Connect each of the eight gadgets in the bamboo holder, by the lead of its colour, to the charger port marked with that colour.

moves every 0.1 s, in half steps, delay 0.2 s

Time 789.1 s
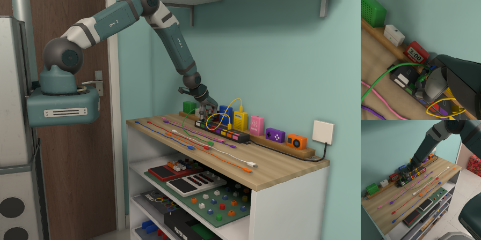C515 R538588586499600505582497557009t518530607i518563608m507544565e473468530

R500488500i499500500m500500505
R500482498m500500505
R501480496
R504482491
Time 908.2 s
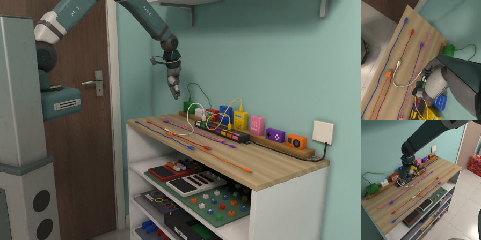C515 R502560576529583452489552584008t518531607i518564608m506543574e436448535

R480502497488466507500
R482502497490466507500
R484502498489466509500
R486502498489466511500
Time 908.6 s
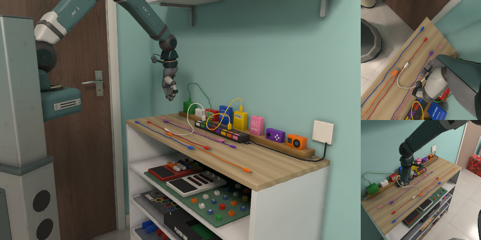C515 R498560576537580453466558574008t518531607i518564608m506543574e436449536

R485504500489466511500
R485504500491466510500
R485502500490466512500
R487502501490468512500
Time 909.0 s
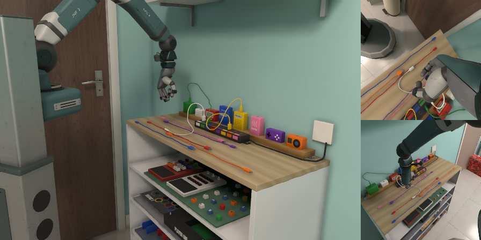C515 R495561576542580457444560557008t518531607i518564608m506543574e436450538

R489504501492468512500
R492504500492466512500
R491504502492466514500
R493506504494466515500
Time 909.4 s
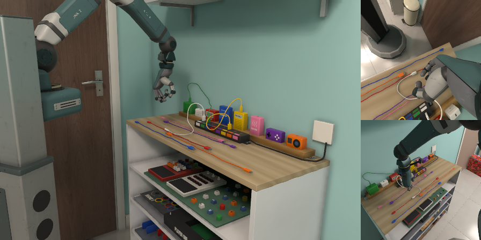C515 R493561576545581463427557537008t518531607i518564608m506543574e437452540

R493506504494466515500
R495504505496468515500
R495506503496468515500
R495506505495468517500
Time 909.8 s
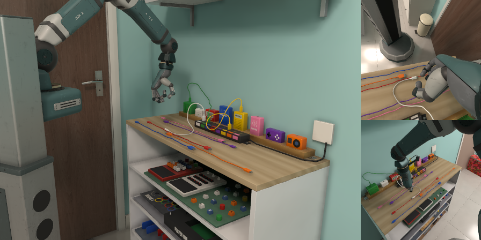C515 R491563577544585471414549514008t518531607i518564608m506543574e439455543

R495506505495468517500
R496506505497468518500
R496508505497468520500
R496510505498470520500
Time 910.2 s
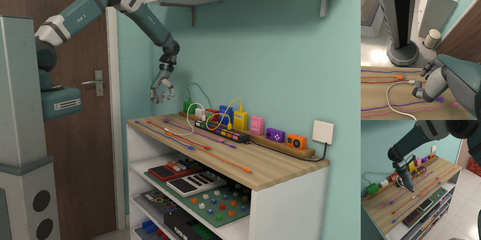C515 R490564578539590479408538491008t518531607i518564608m506543574e441459545

R496512505498470520500
R496512505500470521500
R495514505500470521500
R495518505500470521500
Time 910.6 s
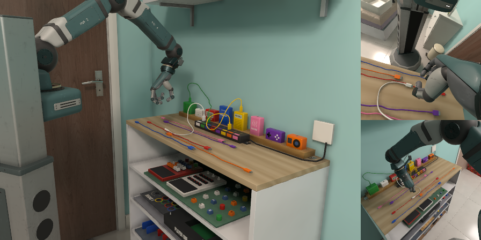C515 R489567580528595486408523469008t518531607i518564608m506543574e444465548

R496524505502472521500
R498540506502476521500
R499556504501480517500
R497570503501488511500
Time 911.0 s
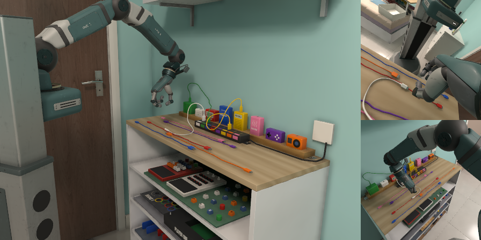C515 R488573581515598491413509451008t518531607i518564608m506543574e447472552

R498572501
R498546499
R500516500
hold
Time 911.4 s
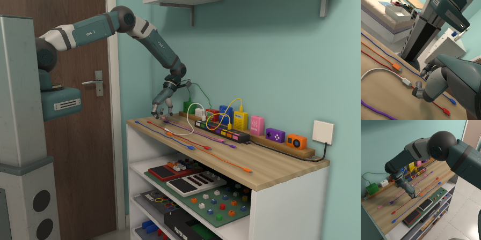C515 R487586581511599492416505446008t518531607i518564608m506543574e450482555

hold
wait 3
R500498500
hold
hold
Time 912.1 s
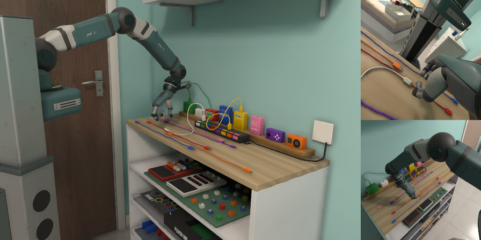C515 R487586581511599492416505446008t518531607i518564608m506543574e450482555

hold
R508516488500502500500t500499500
R516532480500506500500
R517538478500506500500
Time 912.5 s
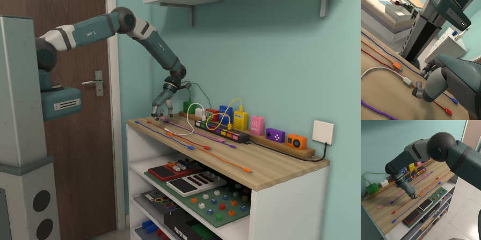C515 R487587581511599492416505447008t518531607i518564608m506543574e451482554

R511532484500504500500
R504522493
R502516499
R500512500
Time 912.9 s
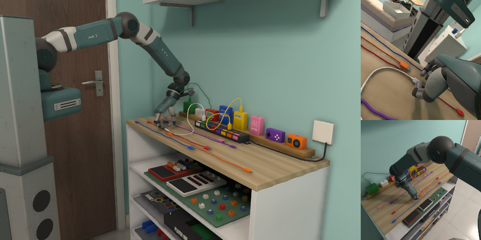C515 R490594577510599492414505449009t517530607i518564608m506543574e454487553

R500510500
R500506500
hold
hold
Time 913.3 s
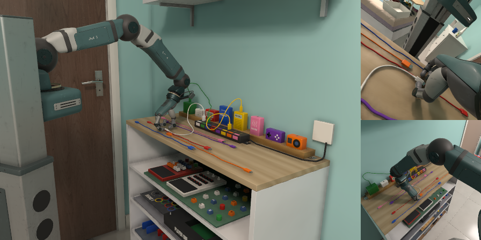C515 R490596577510599492414505450009t517530607i518564608m506543574e454488554

Rt500505499i500495500
hold
Rt500505500i501495500
Ri501495500
Ri501495500
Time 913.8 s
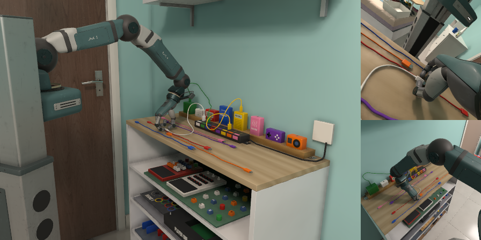C515 R490596577510599492414505450003t518534606i518560608m506543574e454488554

Rt500498500i500499500
Rt500500498i500499498m500500499
Rt500503497i500497497m500500497
Rt501506497i501494497
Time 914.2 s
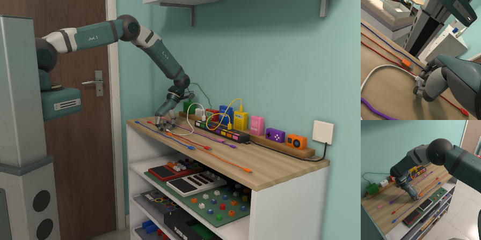C515 R490596577510599492414505450002t517533607i519557608m506543574e454488554

Rm500500497
Rm500500497
Rm500500497
Rm500500497
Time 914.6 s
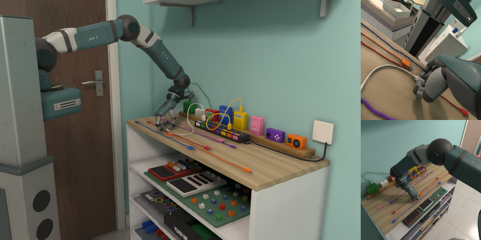C515 R490596577510599492414505450001t518534607i519556607m506543570e454488554

Rm501500497
R500494500
R500486500m500500497
R500482500
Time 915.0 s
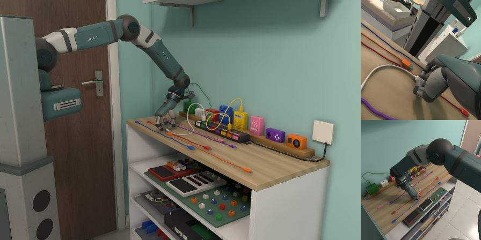C515 R490596577510599492414505450001t518534607i519556607m507543567e454488554

R500482500
R500484500m500501498
R500484500
hold
